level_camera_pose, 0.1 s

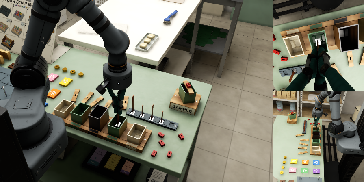R -50 723 766, 0 100 0, -99 0 -11, 3. Base. Camera 847, 2 63 77, 100 -3 0
R488681442500600500401500489003 B500500500

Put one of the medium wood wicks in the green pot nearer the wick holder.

R487685441501600500401501489000
